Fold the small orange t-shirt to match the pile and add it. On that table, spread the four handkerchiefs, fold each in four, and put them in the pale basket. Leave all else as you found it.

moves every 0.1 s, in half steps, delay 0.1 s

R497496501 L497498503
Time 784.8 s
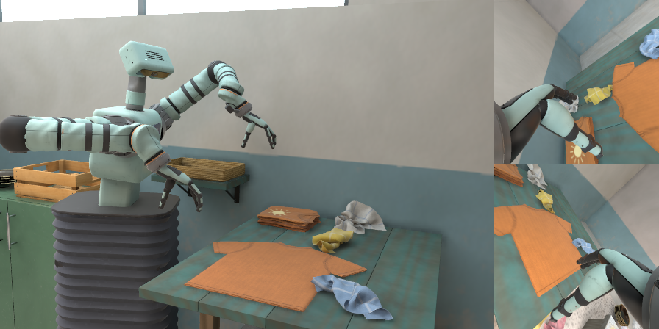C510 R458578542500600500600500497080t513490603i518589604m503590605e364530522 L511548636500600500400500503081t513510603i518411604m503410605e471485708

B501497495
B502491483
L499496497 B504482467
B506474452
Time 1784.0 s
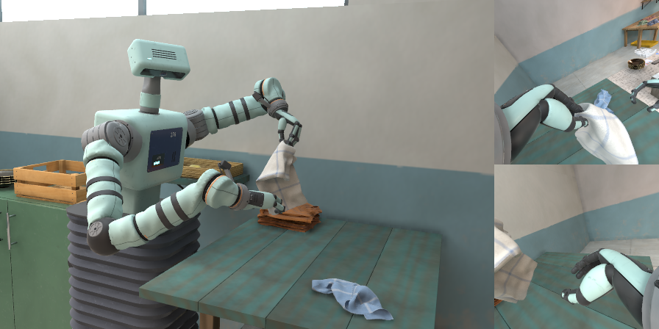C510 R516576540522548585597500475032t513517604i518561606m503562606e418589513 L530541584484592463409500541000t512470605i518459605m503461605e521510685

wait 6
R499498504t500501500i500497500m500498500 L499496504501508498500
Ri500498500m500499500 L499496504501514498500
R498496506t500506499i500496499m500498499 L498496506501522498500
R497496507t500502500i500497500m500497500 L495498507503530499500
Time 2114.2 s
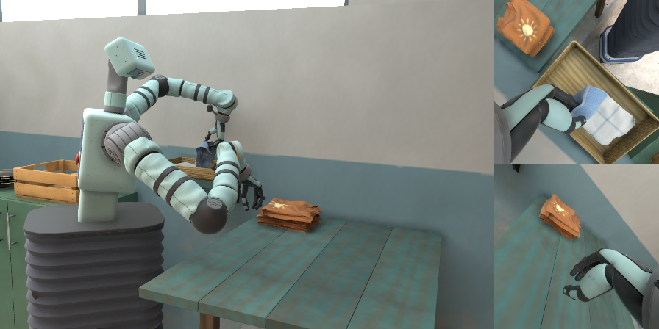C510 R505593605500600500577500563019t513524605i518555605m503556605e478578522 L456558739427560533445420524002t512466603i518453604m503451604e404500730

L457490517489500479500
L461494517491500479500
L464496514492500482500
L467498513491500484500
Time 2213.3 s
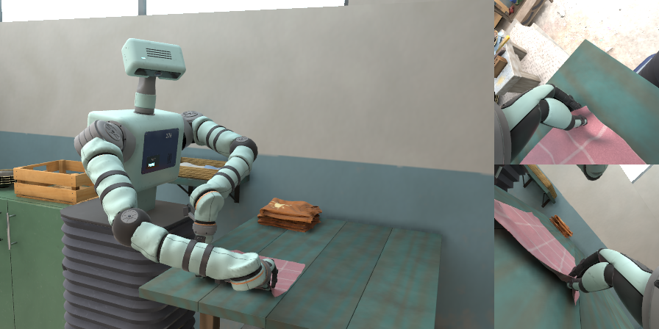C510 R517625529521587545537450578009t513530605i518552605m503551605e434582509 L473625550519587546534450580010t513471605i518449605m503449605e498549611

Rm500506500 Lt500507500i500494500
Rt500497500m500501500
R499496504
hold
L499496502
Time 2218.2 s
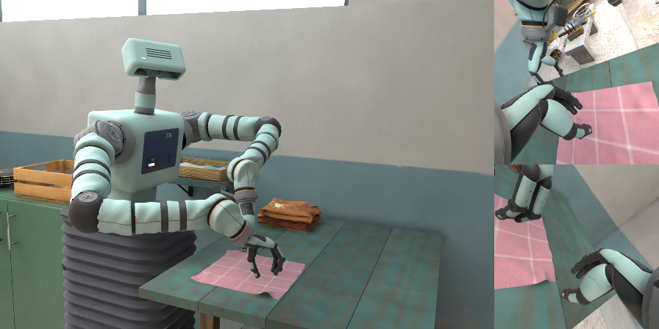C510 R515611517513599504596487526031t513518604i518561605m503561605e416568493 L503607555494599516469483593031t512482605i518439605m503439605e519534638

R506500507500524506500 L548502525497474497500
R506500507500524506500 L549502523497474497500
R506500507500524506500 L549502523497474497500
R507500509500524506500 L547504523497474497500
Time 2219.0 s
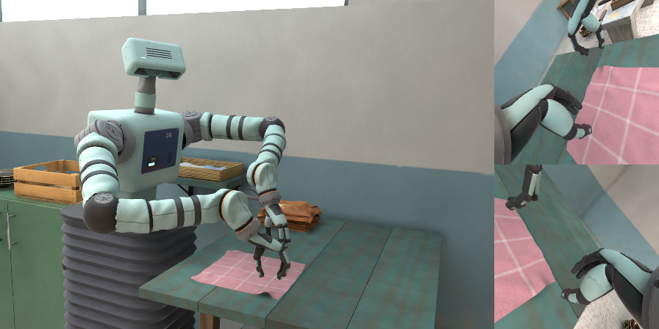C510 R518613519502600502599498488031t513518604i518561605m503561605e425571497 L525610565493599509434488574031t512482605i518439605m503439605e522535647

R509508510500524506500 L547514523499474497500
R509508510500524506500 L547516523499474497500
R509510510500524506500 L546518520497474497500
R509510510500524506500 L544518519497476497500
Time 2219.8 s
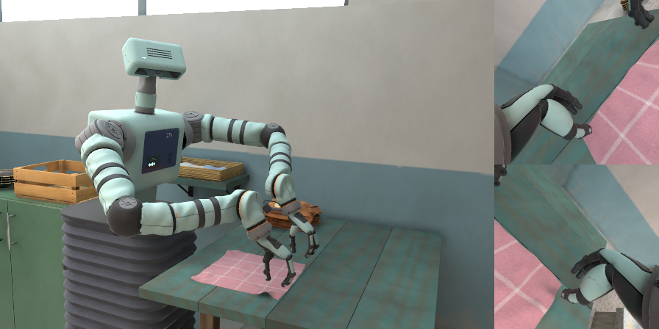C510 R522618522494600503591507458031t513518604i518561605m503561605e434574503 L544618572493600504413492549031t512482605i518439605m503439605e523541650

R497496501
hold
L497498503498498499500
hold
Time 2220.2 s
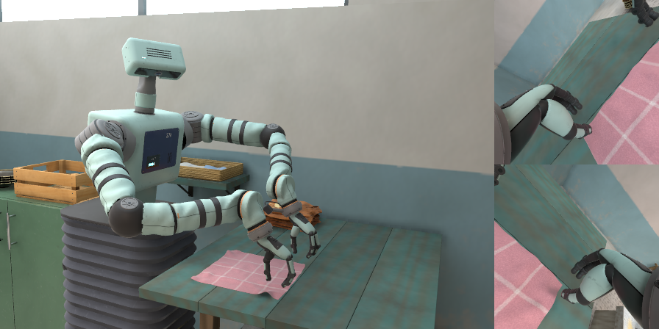C510 R522618522494600503590507458031t513518604i518561605m503561605e434574503 L544618572494600503413493548031t512482605i518439605m503439605e523541650

L499496502
R497498501
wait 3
R500502504 L499502508
R503508510500502500500 L500510517500496500500
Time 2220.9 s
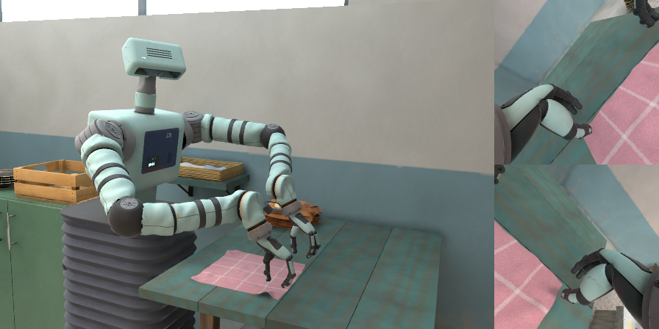C510 R522619522494600503590507458031t513518604i518561605m503561605e434575504 L544618572494600503413493548031t512482605i518439605m503439605e523541650

R502514516500504500500 L501516524500494500500
R504518517500504500500 L501518524500492500500e502506505
R503518514500504500500 L500518517500492500500
R500516506 L500518511
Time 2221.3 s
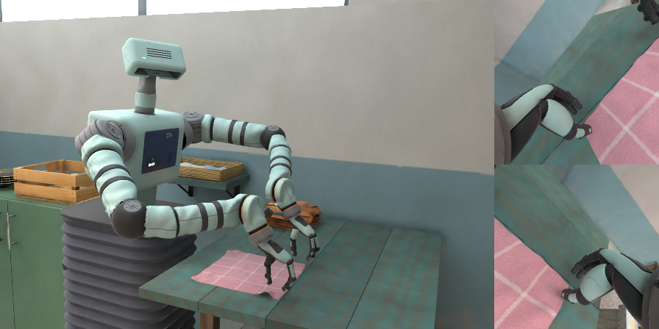C510 R523623525493600504589507455031t513518604i518561605m503561605e436577506 L544622576494600503410493544031t512482605i518439605m503439605e523543652

R499514502 L498516506500498500500
R497514501 L497516501
R497512503 L499514502
R499510502 L497512501
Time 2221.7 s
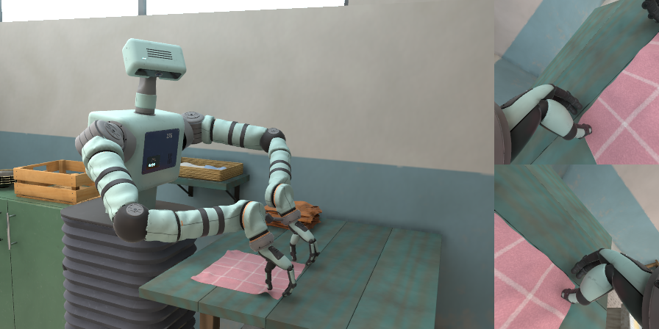C510 R523627526494600504589507455031t513518604i518561605m503561605e435579507 L544627577493600503410493542031t512482605i518439605m503439605e523546652

R499508502 L497508501
R497504501 L499504502
R497504501
hold
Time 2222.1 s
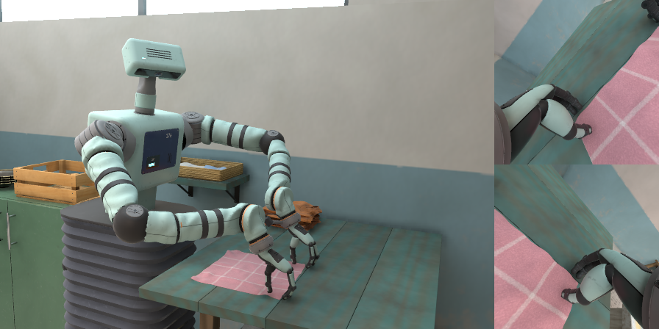C510 R523628526494600503589507455031t513518604i518561605m503561605e435579507 L544628577494600502410493542031t512482605i518440605m503439605e522547652

Ri499500501
Lm501499500
Rt500504500i500499501m500498501 L499504502502500501500t500495499i500502500m501502500
R496506500t500505500i500495500m500495500 L497504503t500493499i500504500m500505500
R493506502t500505500i500494500m500495500 L494502504t500494500i500504500
R492506503500500504500t500505500i500494500m500494500 L492502505501500503500t500496500i500505500m500505500
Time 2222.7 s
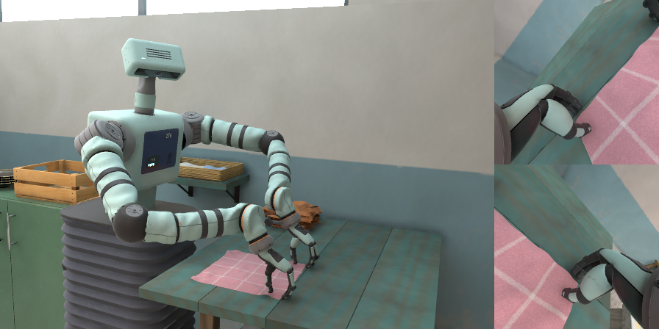C510 R523628526495600503589506455025t513521604i518560606m503558605e435579507 L544628577494600503410494542024t512478604i518440605m504442605e522547652

R490506505t500501500i500497499m500499500 L492502505503500503500i500506500
R490506505t500504499i500494498m500498499 L492502505503500503500
R490506503502500505500t501508498i500491498m500497499 Lt500497499i499503499
R492504503 L492502503501500503500t501492498i499505498m500502499
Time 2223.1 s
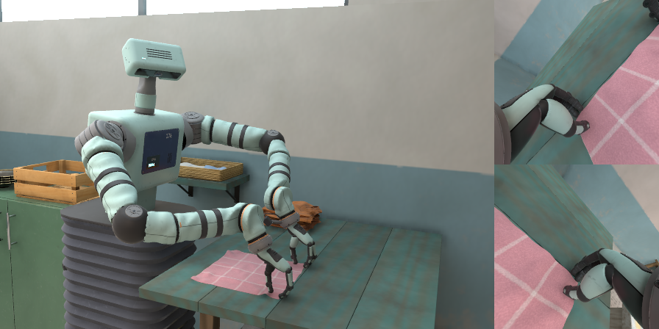C510 R522628526494600504589507455017t513525604i518556605m503554605e435580507 L543628577493600503410492542018t513475604i518444606m504446605e523546652

R492502503 L492502505
R494502504t500503499i500498500 L494500504501500503500
Rm500499500 Li500502500m500501500
Rt499494502i500503501m500502501
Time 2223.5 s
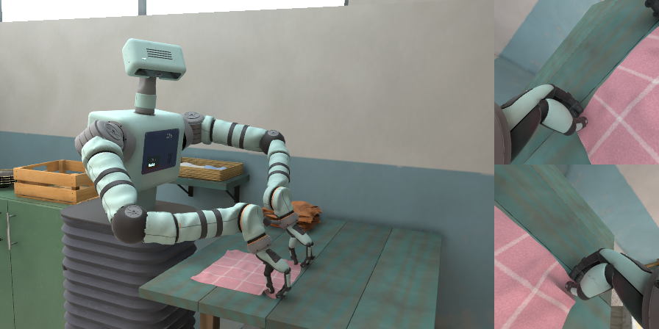C510 R522628527492600504589509455006t514532602i518550604m503551604e435580507 L542628578491600504410491542007t514468602i517448604m504448604e523546652

Ri500504502m500503502 Lm500501500
Lt499507502i500498501m500499501
Ri500504502
R500498500500500500500i500505501m500503501 Li501497502
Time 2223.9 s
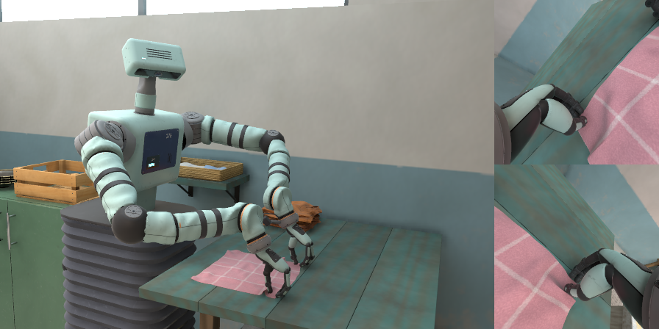C510 R521628527492600504589509455013t513526604i517551605m503552605e435580507 L542628578491600504410491542010t513471603i517449604m504448605e523546652

Lm500498501
Li501497502
Li500496501
Ri501503501m501501501 Li500495501m499499500
R497500501499500497500 L499500502499500497500m499499500
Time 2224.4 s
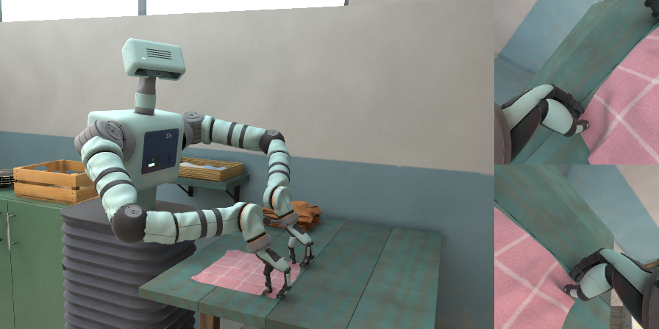C510 R522628527492600504589509455015t513526604i517553605m503554605e435580507 L542628578491600504410491542014t513474604i518449605m504447605e523546652

R497500501497500492500 L499500502497500492500i500495501
R497500503492500486500m500501500 L497500501494500487500i500495501
R497500503489500483500 L495502502492500482500m501500500
R499500504492500486500 L497500501491500484500
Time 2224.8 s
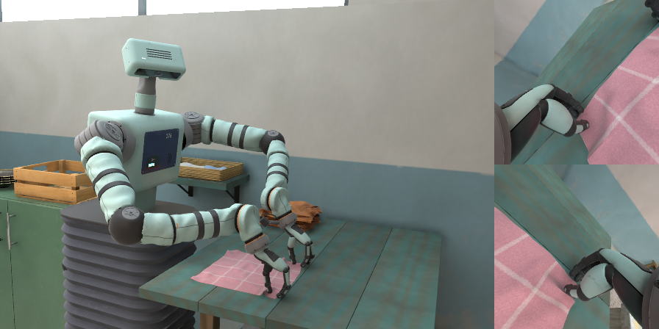C510 R522628527500600500589500455016t513526605i518555606m504554606e431582507 L542628578499600501409499542016t513474604i518446606m503446605e523548653

R502500501i500499500m499499500 L502500501
R505502498i499498499 L507502498499500497500i500502499
R508502495i499498499 L512502496i500503499
R510502495 L513502494
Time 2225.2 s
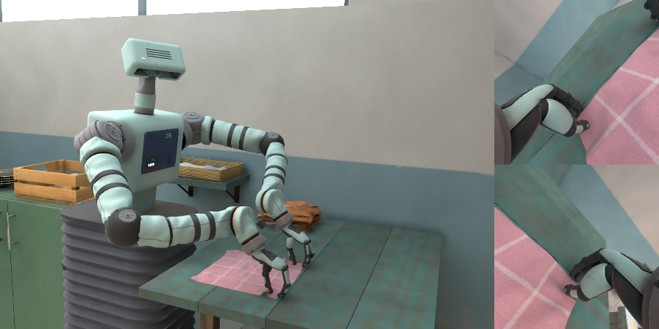C510 R522628526504600498589495455016t512525604i518554605m503554606e432582507 L543628577505600498410505542017t513475604i518445606m504446605e523549654

R510502497i500499500 L511502494
R505502498 L508502497i500501500
R503502499
hold
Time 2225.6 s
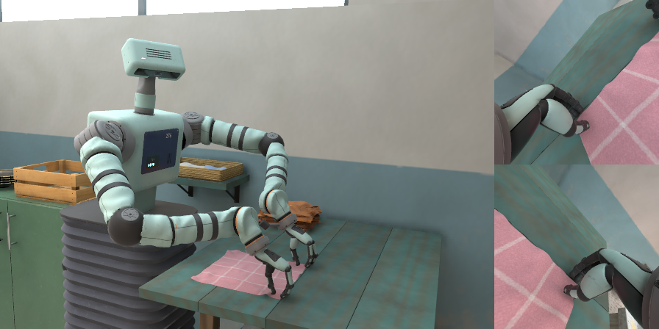C510 R524628526504600498589496455015t512525604i518553605m503553606e433581507 L545628576504600498410505542016t512475604i518447605m504446605e522549653

hold
R500498500500500500500t501498500i500503500m500502499 L502498501502500501500t501503500i500497500m500497500
R500494500501500503500t501492500i500508500m500508499 L500494500503500503500t501509500i500492500m500493500
R500492500502500505500t501490500 L499492502502500505500t501510500
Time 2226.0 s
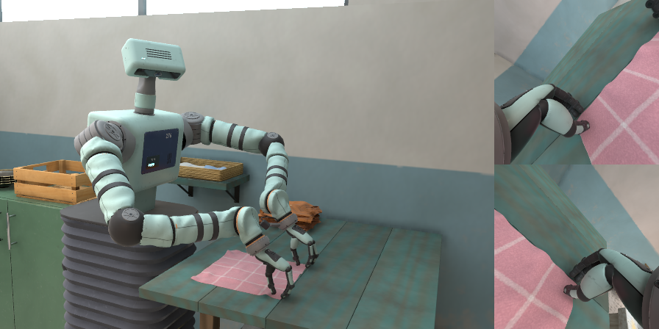C510 R524628525503600498589497455021t513523605i518556605m503556605e433581507 L545628576503600499410503542022t513478604i518444605m504443605e522548652

R499490502503500508500t500493500 L497490503502500507500t500507500
R497492501502500505500t500498500 L495492502502500507500t500501500
R497498501503500503500 L495498502502500505500
R497504501501500503500 L496504500
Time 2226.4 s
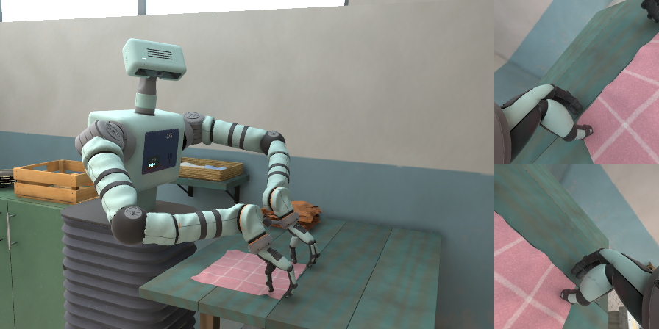C510 R524627525498600501589502455032t513517605i518561605m503561605e434580507 L545627576498600501409498542032t513483604i518439605m504439605e523547652

R500506500 L497506501t499499500
R499506502 L499506502
R497506501 L499504504
R497506501500500500500
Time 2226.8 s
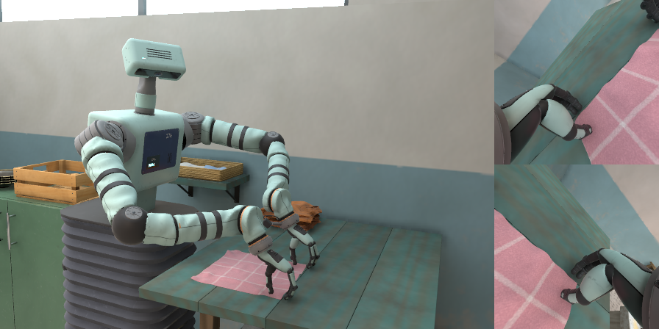C510 R524628525499600501589501455031t513517605i518561605m503561605e434580508 L545628576498600500410498543031t513483604i518439605m504439605e522548652

Rt499501500 L499504502m499499500
hold
Ri500501501
Rt500503500i500498501m500498501 Lt500497500i500502500m500502500
R497506501t500505500i500496500m500496500 L497504503t500495500i500504500m500504500
R495506502t500505500i500494500m500495500 L494504504t500495500m500504500
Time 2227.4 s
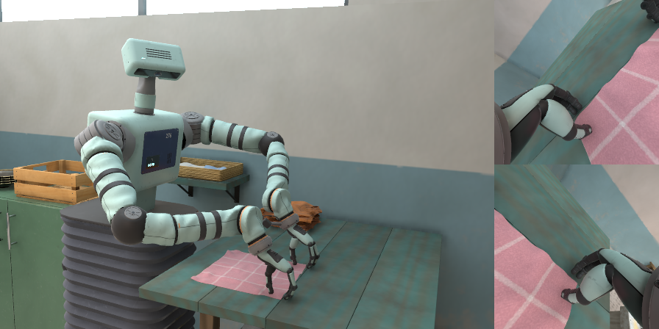C510 R524628525499600501589501455029t513519605i517560606m503560605e434581508 L545628576498600500409498542029t513481604i518439605m503440605e522548652

R494506504501500503500t500505500i500494500m500495500 Lt500495500i500505500m500504500
R492506505t500504500i500493500m500495500 L492504505t500496500m500504500
R492508505500500504500t500503499i500494499m500499500 Li500506500
R492508505t500508498i500490498m500498499 L492506505i500506500
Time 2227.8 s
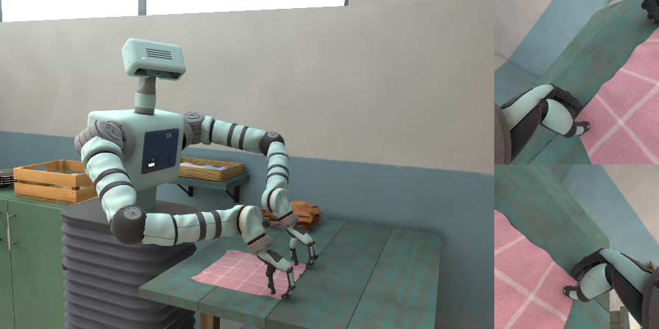C510 R524628526499600501589501455020t513524605i517559607m503554605e434581508 L544628577499600500409499542021t513476604i518440606m503445605e523548653

R490508505502500505500t500508498i500490497m500498499 L492506505i500502499e500498496
L492506505t500495499i500506499m500502500
R495506502i500495499 Lt501492498i499509498m500503499
hold
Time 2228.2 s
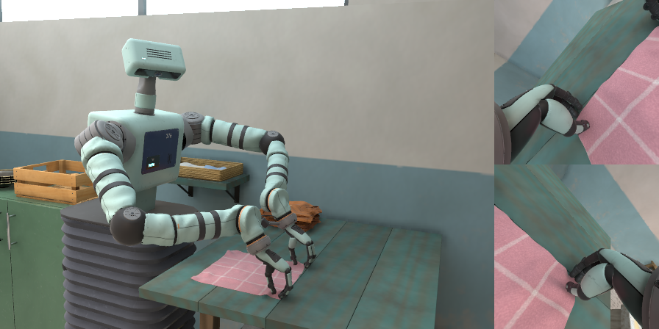C510 R523628526497600502589503454007t513532603i517551604m503552604e434581507 L543628577499600500409499542017t513473604i518440606m503447605e523547652

Rm500500501
Rt500493502i500503501m500502502 Lt500497499i500504499
hold
Ri500504502
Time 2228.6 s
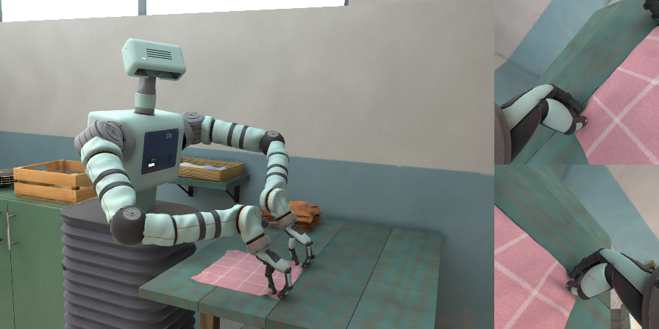C510 R523628526497600501589503454009t513529603i517551604m503552604e434581507 L543628577498600500409498542007t514467602i517447604m503449604e523547652

hold
Ri501504502m501503502 Lt500501500
R497506501t500498501
Rt500499500i501505501 Li500501500
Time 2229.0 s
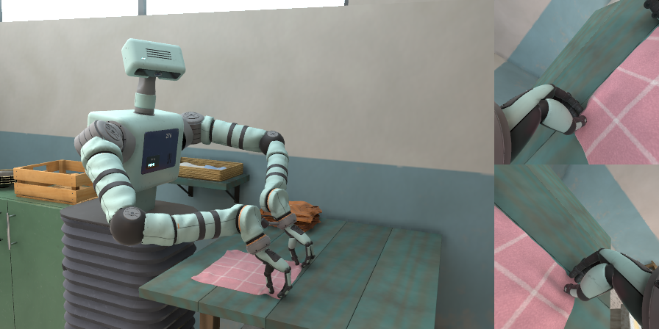C510 R522628526497600501589503454014t513525605i518551605m504552605e434581507 L543629577498600501409498542007t514467602i517447604m503449604e523547652

Rm500503502
Ri500506501 Lt500499500i500502500
Rt500505500i500497501m499497501 Lm500501500
R497506501501500503500i500495500m500496500
R497506503t500505500i500494500m500495500 L497502503501500503500t500499500
R494508504t500505500i500492499m500494500 Lt500498500i500502500
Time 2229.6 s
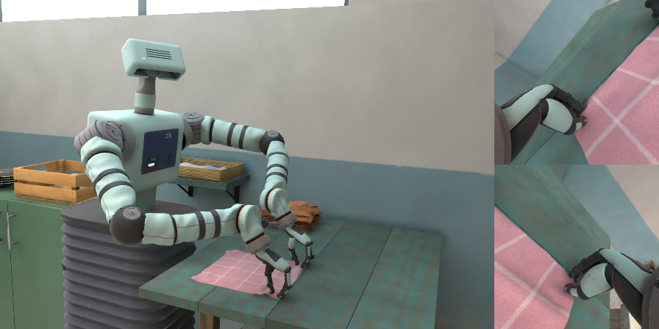C510 R523628526497600502589504454008t513529605i518550606m504549605e434581507 L543628577498600501409498542006t514467602i518448604m503449604e523547652

R494508504501500503500t500505500i500492499m500495500 L495502502501500503500
R492508503t500504500i500492499m500494500 L495502502503500503500i500503500m500501500
R492506503500500504500t500505500i500493498m500495500 Lm500502500
Rt500505500i500494498m500495500 L495504502501500503500t500499500i500503499
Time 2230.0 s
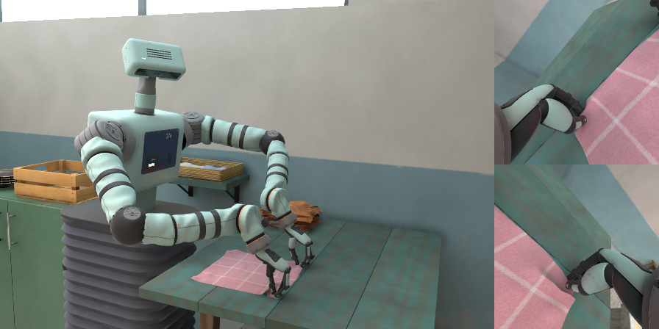C510 R522628526496600502589504454000t513534605i518543606m504542605e434581507 L543628577496600502409496542004t514465603i518448605m503450604e523547652

R495506502501498503500t500505500 Lt500498500i500503499
Rt500505499i499496499m500499500 Lm501501500
Rt501509497i498494498m500498499
Rt502512496i498492496m500496498 Li500502500m500502500
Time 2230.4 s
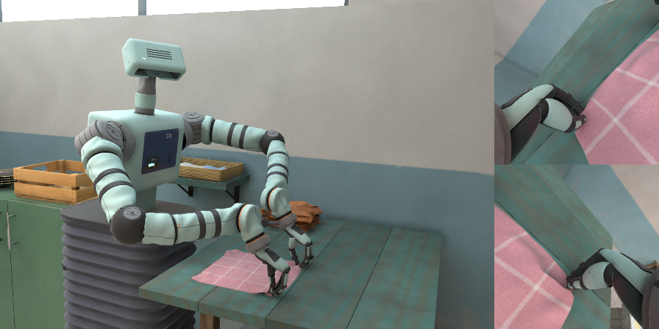C510 R522628527495600503589506455000t512536605i518541605m504539605e434581507 L542628578496600502409495542002t514464603i518450604m504451604e523547652

hold
R498506499 Lt500498499i500503499
Ri499492497 Lm500502499
hold
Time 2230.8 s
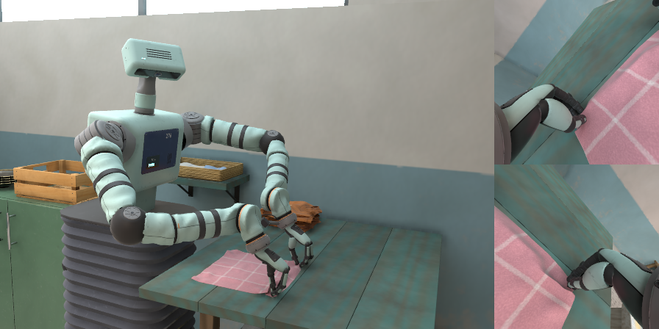C510 R522628527495600503589506455000t512537605i518541605m503538605e434581507 L542628578496600502409495542001t514464603i518450604m503452605e523547652

hold
hold
Lm500501500
R498500499t502508498i500495498m501500500
R498494499t501497500i501507501m499509501
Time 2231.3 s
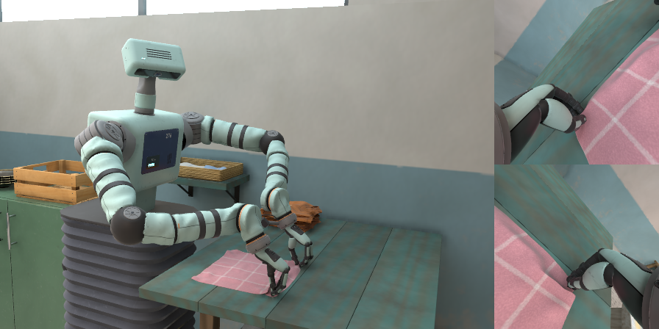C510 R522628527494600503589506455000t512537605i518541605m503538605e434581507 L542629578496600502409495542000t514464602i518451604m503453604e523547652

R498488499t501486500i501515501m499515501
R497480501t501484499m499519500
R497480501t501486499i499513499m501514500
R497484501499500497500
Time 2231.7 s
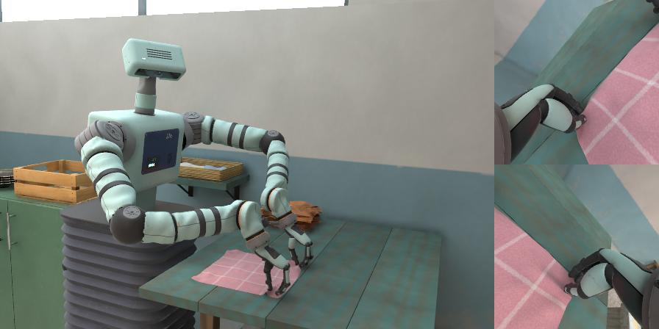C510 R521625527495600503589506455020t513523605i519555606m503556605e434580506 L542629578496600502409495542000t514464602i518451604m503453604e523547652

R496488505t500497500
R493492506
R494494504
R495496502
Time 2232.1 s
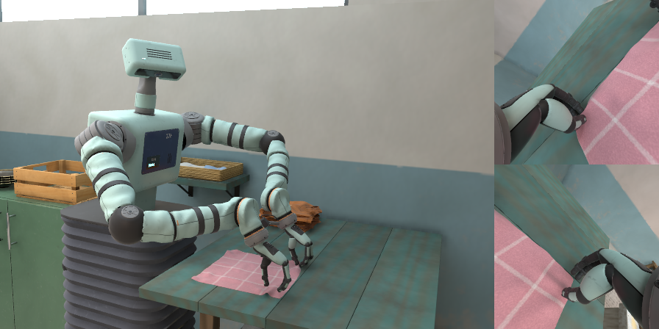C510 R520624527496600502589505455027t513519605i518559606m504559605e433580506 L542629578496600502409495542000t514464602i518451604m503453604e523547652

R497500503
R499502504
R499506502
R497510501
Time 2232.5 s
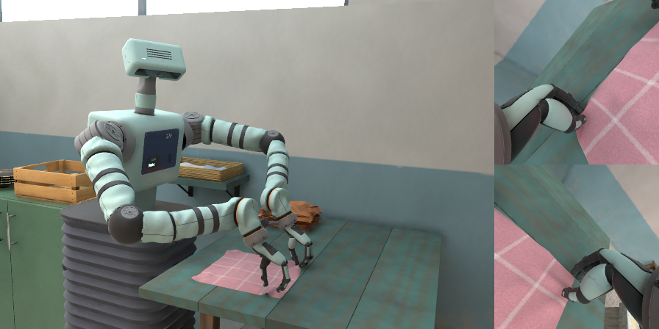C510 R520625528496600502589505455027t513520605i518559606m504559605e433580506 L542629578496600502409495542000t514464602i518451604m503453604e523547652

R497512501
R499514502
R499514502
R497510501
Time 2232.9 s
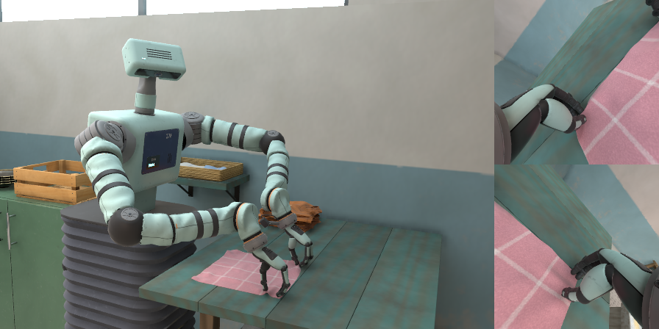C510 R520628528496600502589505455026t513520605i518558605m504559605e432581507 L542629578496600502409495542000t514464602i518451604m503453604e523547652

hold
R497506501500500500500i500501500m500501500
hold
hold
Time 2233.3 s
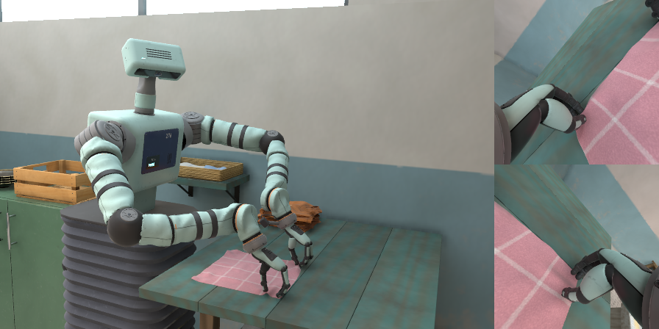C510 R520628528497600502589504455026t513520605i518559605m504559605e432582507 L542629578496600502409495542000t514464602i518451604m503453604e523547652

Rt500504499i500498500m500498500
Rt500506499i500496500m500496500
R497506501500500500500t500505500
Ri500496500m500496500
Rt500503500i500497500m500496500
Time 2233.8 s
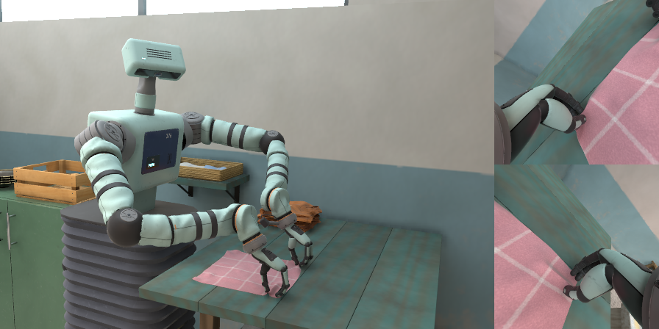C510 R520628528498600502589503455018t513524604i517555605m504555605e432582507 L542629578496600502409495542000t514464602i518451604m503453604e523547652

R497506501497500501500i500497500
Rt500503499i500499500m500501500
R497504503t500507498i500497499m500499499
R497504503502500501500t500507498i500497499
